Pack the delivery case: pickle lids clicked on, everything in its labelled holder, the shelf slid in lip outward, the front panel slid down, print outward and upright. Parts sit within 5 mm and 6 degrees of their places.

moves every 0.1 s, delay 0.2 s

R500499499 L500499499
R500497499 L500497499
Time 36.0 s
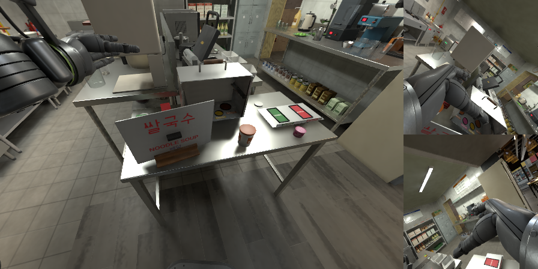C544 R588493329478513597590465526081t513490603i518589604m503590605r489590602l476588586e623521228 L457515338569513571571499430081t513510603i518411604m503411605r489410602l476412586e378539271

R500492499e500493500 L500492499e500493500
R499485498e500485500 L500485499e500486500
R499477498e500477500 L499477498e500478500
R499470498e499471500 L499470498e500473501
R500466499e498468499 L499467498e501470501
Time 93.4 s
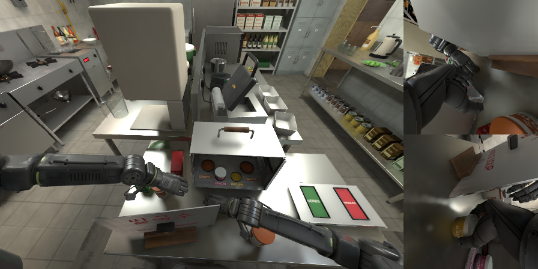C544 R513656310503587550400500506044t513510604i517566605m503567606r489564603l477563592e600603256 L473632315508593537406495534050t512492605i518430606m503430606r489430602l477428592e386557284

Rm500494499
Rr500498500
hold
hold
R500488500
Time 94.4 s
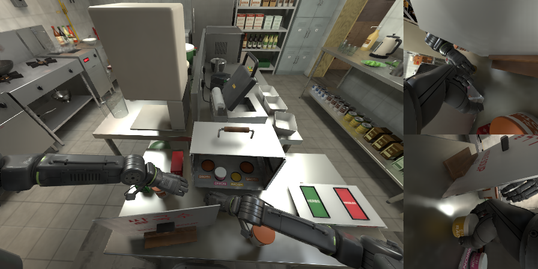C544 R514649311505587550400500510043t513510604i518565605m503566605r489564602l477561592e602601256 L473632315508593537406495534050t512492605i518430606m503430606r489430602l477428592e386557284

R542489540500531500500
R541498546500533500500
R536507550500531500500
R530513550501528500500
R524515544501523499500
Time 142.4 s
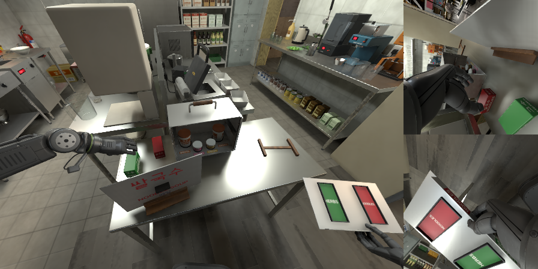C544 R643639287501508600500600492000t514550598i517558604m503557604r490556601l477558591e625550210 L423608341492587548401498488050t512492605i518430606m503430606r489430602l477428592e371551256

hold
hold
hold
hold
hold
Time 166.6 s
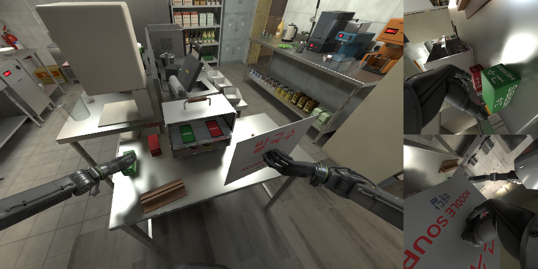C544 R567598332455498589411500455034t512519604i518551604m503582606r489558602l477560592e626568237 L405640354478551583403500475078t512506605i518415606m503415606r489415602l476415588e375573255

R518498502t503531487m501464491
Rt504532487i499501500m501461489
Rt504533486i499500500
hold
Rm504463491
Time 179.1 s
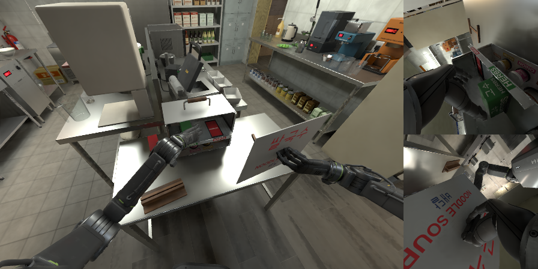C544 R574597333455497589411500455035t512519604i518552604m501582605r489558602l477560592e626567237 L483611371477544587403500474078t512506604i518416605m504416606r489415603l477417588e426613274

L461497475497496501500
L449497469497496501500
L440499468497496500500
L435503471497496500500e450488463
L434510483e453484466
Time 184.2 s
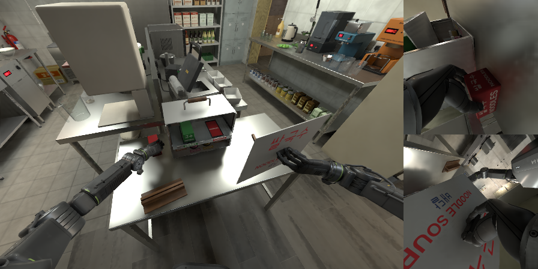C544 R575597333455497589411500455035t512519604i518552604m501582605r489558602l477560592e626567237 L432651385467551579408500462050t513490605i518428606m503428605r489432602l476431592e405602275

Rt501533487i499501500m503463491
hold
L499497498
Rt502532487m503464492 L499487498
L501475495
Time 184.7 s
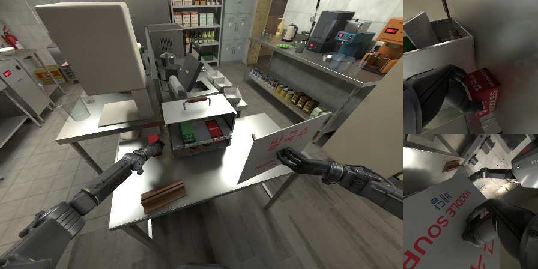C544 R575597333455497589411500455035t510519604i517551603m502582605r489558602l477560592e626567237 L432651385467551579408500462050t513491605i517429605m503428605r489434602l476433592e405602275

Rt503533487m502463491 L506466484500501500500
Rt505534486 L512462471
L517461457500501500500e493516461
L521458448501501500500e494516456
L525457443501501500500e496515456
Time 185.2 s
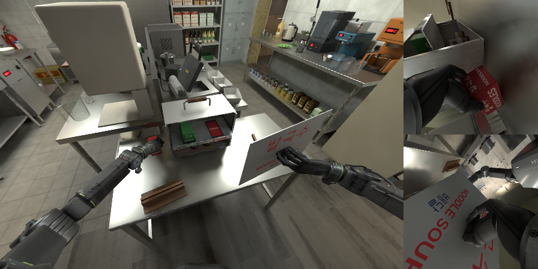C544 R575597333455497589411500455035t509519604i517551603m504582605r489558602l477560592e626567237 L434641379468552579407500463050t514491605i517429605m503429606r489434602l476433592e402605266

Rt506534485m500462490 L529457442501502500500t498478496m500507499e497512459
L533458443
L536459444501502500500
L541460447501502500500
Ri499499500 L546462452501503500500
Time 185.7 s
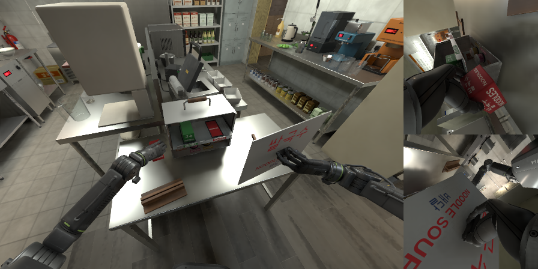C544 R575597333455497589411500455035t512520604i517552603m501582605r489558602l477560592e626567237 L446625358470552580406500465050t513491605i517429605m503428606r489434602l476433592e402610250

L552465460
L558468468500503499500
L563473481500503499500
Rt503533486i499500500m504464491 L567478493500503499500e557519529
L568484507501503499500e562514534
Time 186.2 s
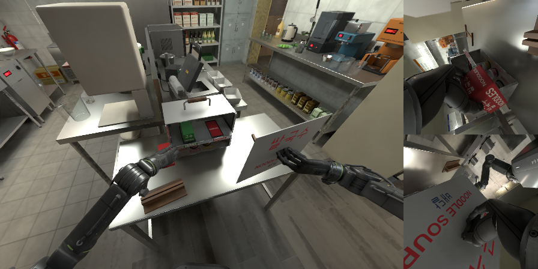C544 R575597333455497589411500455034t512520604i517552604m501582605r489558602l477560592e626567237 L466611341472552581405500468050t513491605i517429605m503428606r489434602l476433592e412617250

Rt503532487 L568489517501503500500e563508537
Ri499501500m502465492 L567494525501503500500e553499543
L566497530e540488551
Rt503531488 L565501534500502500500e530478557
Rm502463490 L563503536t498478496i500515498e525471559
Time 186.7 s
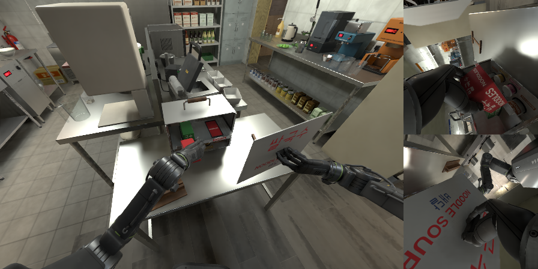C544 R574597333455497589410500455035t511520604i518552604m503582605r489558602l477560592e625567237 L493607347475552582404500471050t513491605i517429605m503428606r489434602l476433592e435619265

Rt504533486i499500500m502462490 L559506535e528470552
L554507533e534475539
L545506526
L534505520
L520503511
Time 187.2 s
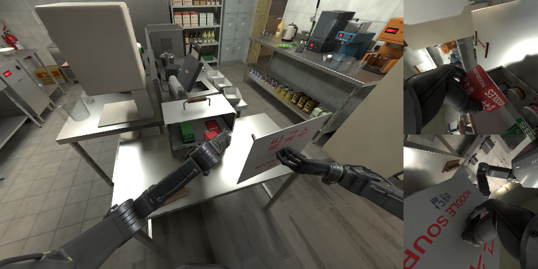C544 R574598333455497589410500455035t512519604i518552603m502582605r489558602l477560592e625567237 L517609360475552582404499472050t512491604i518429605m503428606r489434602l476433592e447609284

L509501506
Rt503532487m503463491
hold
Lt501477496i499514499
hold
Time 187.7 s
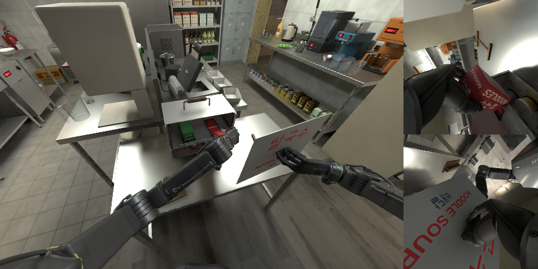C544 R574597333455497589411500455035t512519604i518551603m502582605r489558602l477560592e625567237 L524610365476552582404500472050t511491604i518429605m503428606r489434602l476433592e452607286

hold
L495500509504503501500
L492502521508506502500
L488504532511509503500
L487505538513510503500
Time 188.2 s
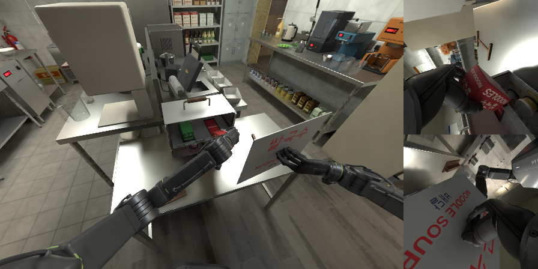C544 R574597333455497589411500455035t512519604i518551603m503582605r489558602l477560592e625567237 L524610366477550583404500474050t512491604i518429605m503428606r489434602l476433592e450607287

L486505540514511503500
L486505540514511503500
L485509540512509503500t503479497m500509498
L483516542508507502500t507478497i499514499
L483520540
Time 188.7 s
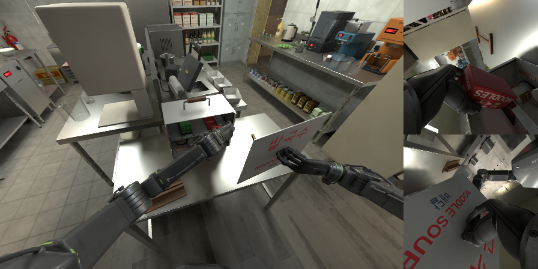C544 R574597333455497589411500455035t512519604i518551603m503582605r489558602l477560592e625567238 L521611382488534593401499487047t507490604i518429605m503432605r489434602l476433592e445602293

L486519534502502501500
L489514521
L490510513t509478497m501501500
hold
hold
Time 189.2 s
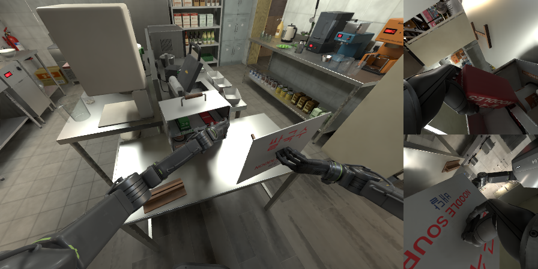C543 R574597334455497589411500455035t512519604i518551603m503582605r489558602l477560592e625568239 L518614392491528596400498491046t505489604i518428605m503434604r489434602l477433592e446599298

Rt505532487i499501501
hold
hold
Ri499502500m501468493
Rt504530488i499503500m501470494 L493511512
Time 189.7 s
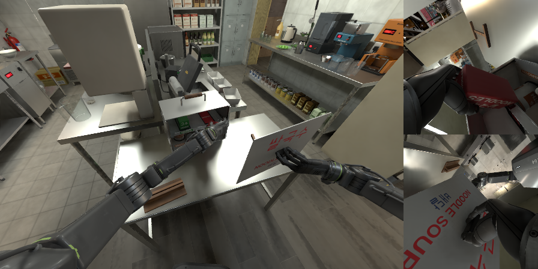C543 R574597334455497589411500455035t512519604i518551604m503582605r489558602l477560592e625568240 L518614392490528596400497491046t504489603i518429605m503434604r489434602l477433592e446599298

Rt503529489m502469494 L492513513
Rm503464491 L492515514499502499500
Rt502533486i499498500m503462490 L492516515
Rt502535485m503462490 L499501504499500500500
Rt502536484i499496500m503461490r500498500l500498500
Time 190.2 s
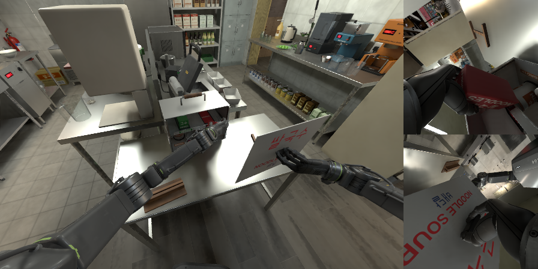C543 R574597334455497589411500455035t514520604i518552604m501582605r489558602l477560592e625568240 L517615393490527596400497490046t503490603i518429605m503434604r489434602l477433592e446599298

Ri499496499
hold
hold
hold
Rt500533486i499499500m505469494
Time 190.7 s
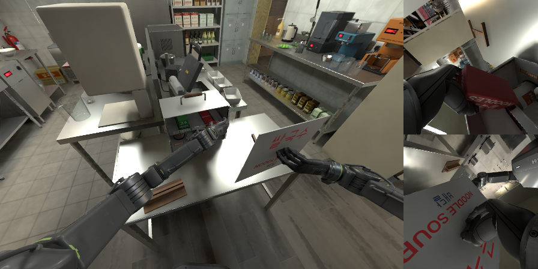C544 R574597333455497589411500455034t514520604i518551604m499581605r489556602l477558592e625567238 L518614392488528595401496489046t504490603i518429605m503434605r489434602l477433592e447599296

Rt499531487i499501500 Lt508478497
Rt499530488m505470494
Rt499528490i499502500m504468494
Rt501529489m503463491 L497502503500502498500
Rt502530488i499501500m502462490 L496503505
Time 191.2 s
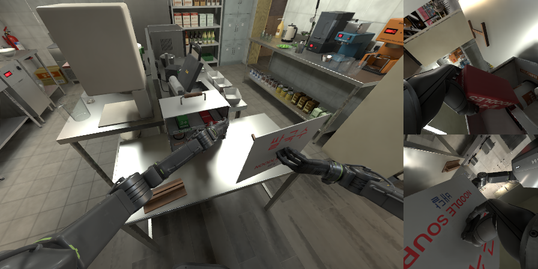C544 R574597333455497589411500455035t512520604i518552604m502582605r489556602l477558592e625567238 L518614392489528595401496489046t504490603i519429605m503434605r489434602l477433592e447599296

Rt503532487i499500500 L495506508499503497500
Rt504533487m501462490 L494509509499503497500
Rm502462491 L494509509
Rm502464492 L495509509
Rt503532487
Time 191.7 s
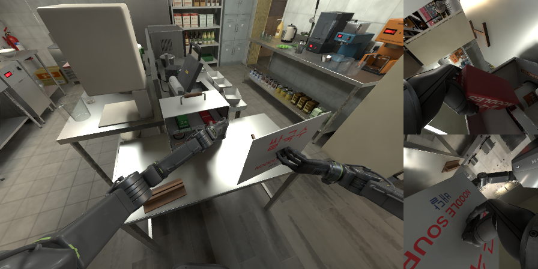C544 R574597334455497589411500455035t511519604i518551604m502582605r489556602l477558592e625567239 L517615393491528596400498491046t504490603i519430605m503435605r489434602l477433592e446598298

hold
Rm502462491
hold
hold
Ri499501500m502463491
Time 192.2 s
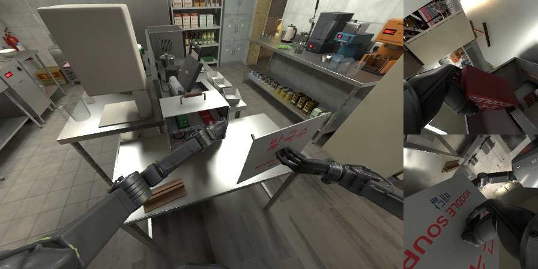C544 R574597334455497589411500455035t512519604i518551604m502582606r489556602l477558592e625567239 L517615393491528596400498491046t503490603i519430605m503435605r489434602l477433592e446598298

hold
hold
hold
hold
Rt504533486i499500500m502462490 L498507500
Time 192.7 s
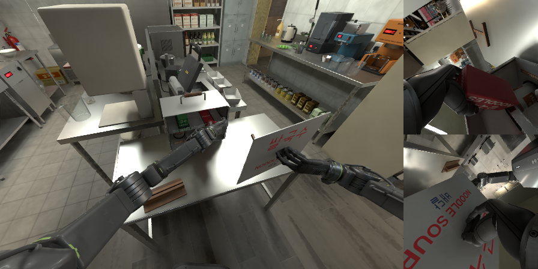C544 R574597334455497589411500455035t512519604i518551604m502582605r489556602l477558592e625567239 L517615394491528596400498491046t503490603i519430605m503435605r489434602l477433592e446598298

L500507493
L502506487
L504503482
L504502477
L502501473500501498500
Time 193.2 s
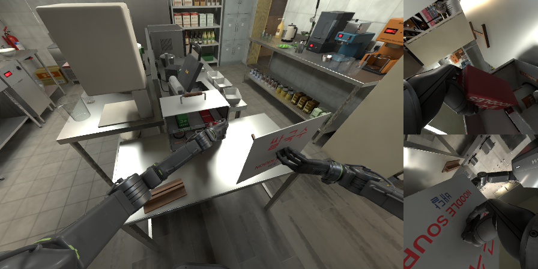C544 R574598333455497589411500455035t512519604i518552604m502582605r489556602l477558592e625567237 L518617390491528596400498492046t505490603i519429605m503434605r489434602l477433592e445600294

L496504469501500496500t500478497
L489509465502500494500
Rt503532487m503462491 L483514463503499492500t498478496i499515499
L479518461504499491500
L478518460504499490500
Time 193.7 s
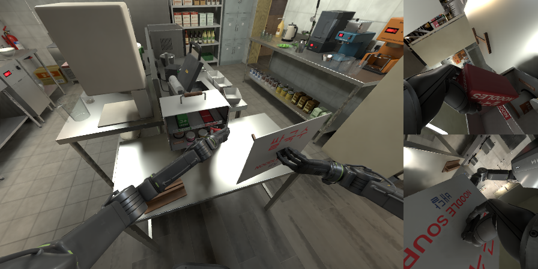C544 R574597333455497589411500455035t512520604i518552604m502582605r489556602l477558592e625567237 L517619379493528596400503492046t509490604i519428605m503435604r489434602l476433592e441609284

L476519459504499490500
L476519459504498490500t500479496
L476520459504498490500
L477520459504498490500
L477520459504499490500t499479496m501501500
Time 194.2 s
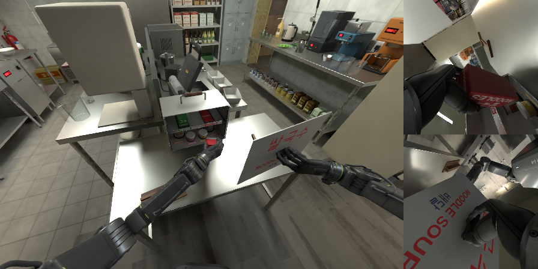C544 R574597333455497589411500455035t511519604i518551604m503582606r489556602l477558592e626567237 L509627363496524597402517491045t506489604i519428605m503434604r489434602l476433592e436621262

L477520459504499490500
L477520460504498491500
L479518464503498492500
L483514470503498493500
Rt505533487m501463491 L488509480
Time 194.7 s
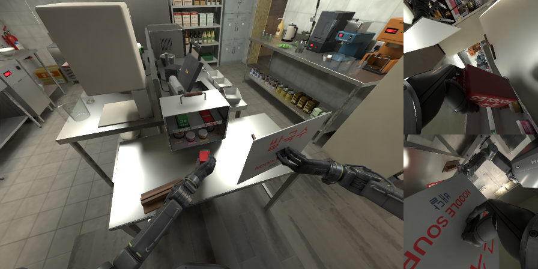C544 R574597333455497589411500455035t511519604i518551604m503582606r489556602l477558592e626567237 L500635347497520598405531491045t504489604i519429605m504434605r489434602l476433592e438625239

hold
hold
hold
hold
hold
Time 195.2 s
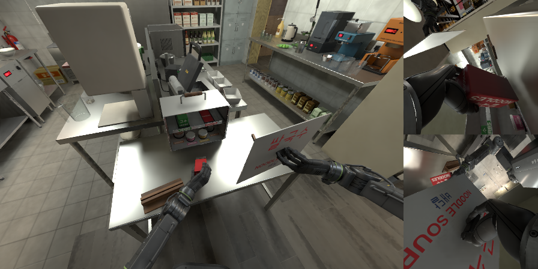C544 R574597333455497589411500455035t513520604i518552604m502582605r489556602l477558592e625567237 L497638341497518598407535490045t504489604i519429605m504434605r489434602l476433592e440625232

L501503497501499502500t501483497i499513499
Rt503532487 L502507495501498504500t501484498i499512499
L503510493501497506500t501485498m501500500
L503511492501497506500t501486498i498511499
L502511491501498505500
L502510489t500487498
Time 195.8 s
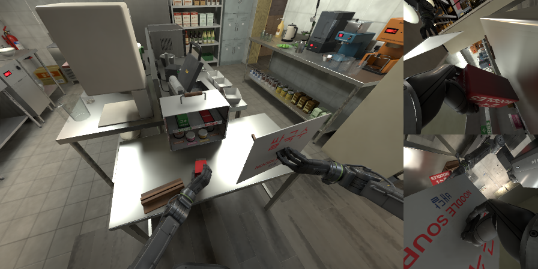C544 R574597333455497589411500455035t513520604i518552604m502582605r489556602l477558592e625567237 L497641340494517598406531489045t504489604i520429605m504434605r489434602l476433592e443625230

L501509488501499502500i498510500
L500509488t501487499i498511500
L500510488t503488499
L500510489
L500511490
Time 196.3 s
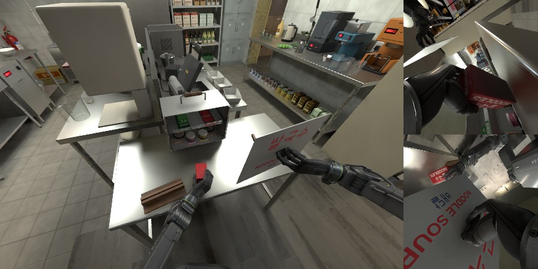C544 R574597333455497589411500455035t513520604i518552604m502582605r489556602l477558592e625567238 L498645336492516598405528487045t503489603i519429605m504434605r489434602l476433592e447625225

L500511490
L500511490
L500512491t502490499i499508499
L500509493t501497500i500503500
Lt500501500i500499500m500499500r500499500l500499500
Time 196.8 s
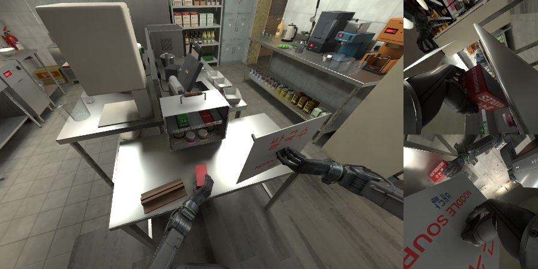C544 R574597333455497589411500455035t513520604i518552604m502582605r489556602l477558592e625567237 L498650332491516598405527487046t503490603i519429606m505434605r489434602l476433592e450624222

Lt500501500i500498500m500498500r500498500l500498500
Lt500501500i500498500m500497500r500497500l500497500
Lt500502500i500498500m500497500r500497500l500497500
L499500499t502507500i500495500m500492500r500493500l500494500
Lt505512500i499489500m500485500r500486500l500488497
Lt507513501m499482500r500484500l500487496
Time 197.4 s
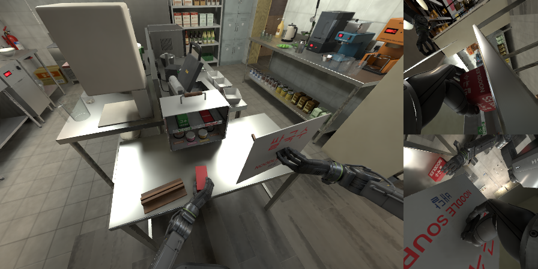C544 R574597333455497589411500455035t513520604i518552604m502582605r489556602l477558592e625567238 L499651331491516598405527487052t503493603i520426606m504431605r489431602l476429592e451624221

Lt506509501i499492499m499489500r500489500
Rt502532487 Lt505504501i499498500m499497500
hold
Lt502499500
Lr500501500l500501501
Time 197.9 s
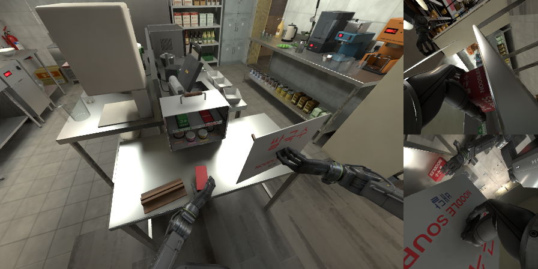C544 R574597333455497589411500455035t512520604i518552604m502582605r489556602l477558592e625567238 L499651331491516598405527487081t511507604i518413605m503414605r489415602l476415588e450624221

Lt500494501i499504501m500502500r500505500l500504502
Lt500491502i499505501m500503500
Lt500490502i500506501r500498500l500499499
Lt500495501i500503500m500503500r500503500l501503501
Lt501500500i500501500
